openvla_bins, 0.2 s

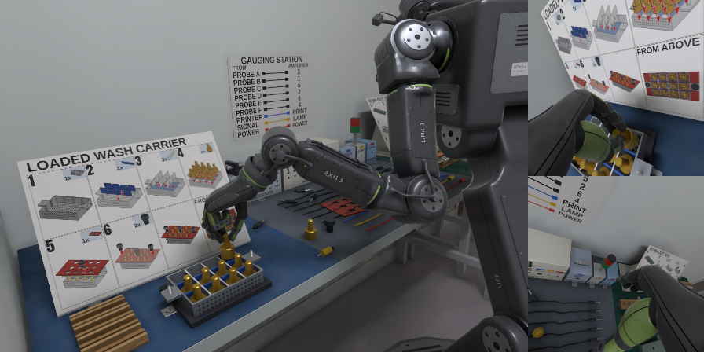R 414 -326 1111, 6 96 29, -14 -27 95, 96, tips 15 -12 123, 21 106 124, 4 106 125, -13 107 122, -28 104 102. L -76 122 691, -1 94 33, 99 5 -11, 4, tips 14 -38 123, 23 -55 125, 5 -59 125, -10 -43 56, -22 -42 51. Base. Camera 394, -6 -96 -29

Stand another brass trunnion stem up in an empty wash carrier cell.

128 128 128 128 128 128 255 128 128 128 128 128 128 128 128 128 128 128 128 128 128 128 128 137 131 128 128 128 0 128 128 128 128 128 128 128 128 128 128 128 128 128 128 128 128 128 128
